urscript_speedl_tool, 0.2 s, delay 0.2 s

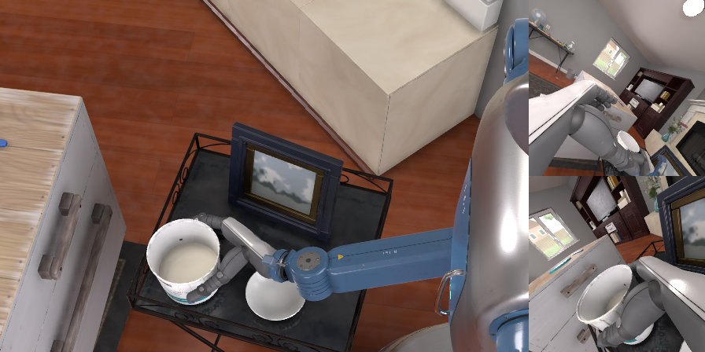R -211 1632 814, -89 39 -22, -24 0 97, 133, tips 19 -8 176, 29 149 175, 5 143 178, -18 144 172, -40 143 148. L -104 1421 479, 0 17 98, 96 26 -5, 136, tips 21 15 175, 30 -148 177, 6 -149 178, -18 -150 173, -40 -147 146. Camera 2186, -3 85 53, 100 3 0

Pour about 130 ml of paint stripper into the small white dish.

speedl(in_tool([0.025, -0.026, -0.159, -0.32, -0.18, 0.04]), a=5) # right
rq_move(28) # right
set_thumb([0.000, 0.000, 0.000]) # right
set_index([0.000, 0.000, 0.000]) # right
set_middle([0.000, 0.000, 0.000]) # right
set_ring([0.000, -0.015, 0.000]) # right
set_little([0.000, -0.010, 0.005]) # right
speedl(in_tool([0.000, 0.000, 0.000, 0.00, 0.00, 0.00]), a=5) # left
rq_move(0) # left
set_thumb([0.000, 0.000, 0.000]) # left
set_index([0.000, 0.000, 0.000]) # left
set_middle([0.000, 0.000, 0.000]) # left
set_ring([0.000, 0.000, 0.000]) # left
set_little([0.000, 0.000, 0.000]) # left
